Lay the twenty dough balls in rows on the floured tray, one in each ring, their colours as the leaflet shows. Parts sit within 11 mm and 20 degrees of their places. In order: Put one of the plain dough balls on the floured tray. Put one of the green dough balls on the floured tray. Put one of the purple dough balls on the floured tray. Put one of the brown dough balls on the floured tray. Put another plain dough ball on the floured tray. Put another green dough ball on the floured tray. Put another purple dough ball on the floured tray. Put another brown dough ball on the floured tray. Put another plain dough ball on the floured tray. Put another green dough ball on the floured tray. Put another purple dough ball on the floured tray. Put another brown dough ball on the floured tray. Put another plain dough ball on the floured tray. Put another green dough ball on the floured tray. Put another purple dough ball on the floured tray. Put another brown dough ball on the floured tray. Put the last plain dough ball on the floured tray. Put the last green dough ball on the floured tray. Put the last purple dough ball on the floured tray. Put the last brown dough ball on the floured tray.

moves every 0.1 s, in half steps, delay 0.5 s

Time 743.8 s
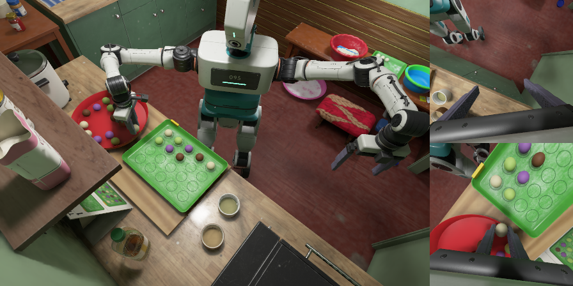C558 R420721399500600500487500401033e390676463 L623681337500600500599500488128e634635408

R588498445498498498500
R588500447498498498500e546480418
R588500445e550474422
R588502445498498498500e558482423
R586512447
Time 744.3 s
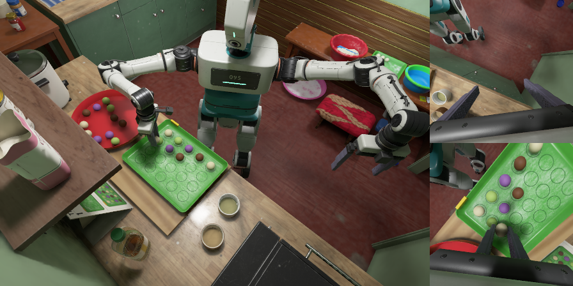C558 R445721384499600501489501401033e397675436 L623681337500600500599500488128e634635408

R579536452
R565558459
R538566477500498500500
R513556491500498500510
R502532498498500498500
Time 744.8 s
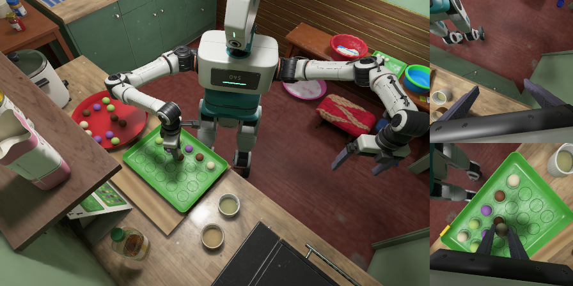C558 R467722371500600500491500400033e408672418 L623682337500600500599500488128e634635408

R498510500
hold
hold
hold
hold
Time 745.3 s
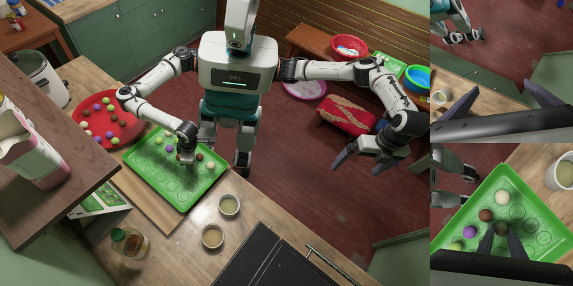C558 R479736364500600501492501400033e419677407 L623681337500600500599500488128e634635408

hold
R500466500
R494436502
R463436513500508500500
R428458525500516502500
R406480533500526500500
R402494535500532500500
